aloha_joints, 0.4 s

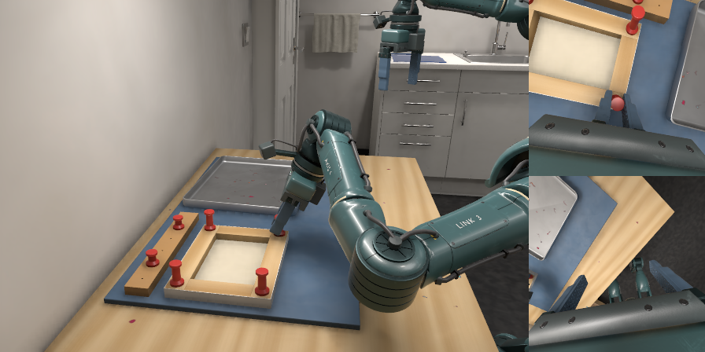R joints 141 -3 -126 53 -29 98 -137, 476 -2 265, 0 0 -100, 0 -100 0, 110. L joints 52 77 -36 118 66 -102 70, 431 428 50, 32 27 -91, 64 -77 0, 18. Torso joints 254. Base. Camera -144 966 457, 70 -61 -36, -66 -75 0
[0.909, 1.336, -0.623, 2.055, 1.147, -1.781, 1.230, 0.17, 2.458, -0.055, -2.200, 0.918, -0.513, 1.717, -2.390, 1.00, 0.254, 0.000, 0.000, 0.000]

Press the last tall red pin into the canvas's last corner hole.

[0.908, 1.336, -0.623, 2.055, 1.147, -1.780, 1.230, 0.53, 2.458, -0.054, -2.200, 0.922, -0.513, 1.715, -2.389, 1.00, 0.255, 0.000, 0.000, 0.000]
